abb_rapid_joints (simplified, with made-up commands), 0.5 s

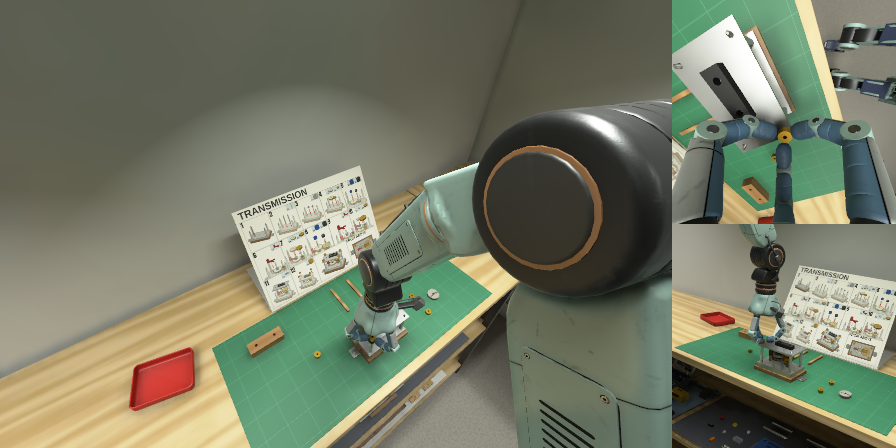R joints -12 20 123 -3 29 -140, 372 80 89, 0 0 -100, -90 44 0, 19, tips 0 -17 132, 15 8 132, -15 9 132. Torso joints 269. Base. Camera 57 201 725, 75 -8 -66, -11 -99 0
MoveAbsJ [-11.6,19.8,123.4,-3.4,28.9,-139.5], v10, fine, tool0;
g_MoveTo 18.7;
Set_thumb [0.0,-17.4,131.9];
Set_index [14.9,8.4,132.4];
Set_middle [-15.4,8.6,132.2];
Set_torso [269.1];
Set_base [0.0,0.0,0.0];

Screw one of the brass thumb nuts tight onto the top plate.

MoveAbsJ [-12.4,19.7,123.8,-5.7,28.4,-172.7], v20, fine, tool0;
g_MoveTo 7.6;
Set_thumb [0.0,-12.3,130.9];
Set_index [8.8,4.8,130.1];
Set_middle [-9.3,5.4,130.6];
Set_base [0.0,0.1,0.0];
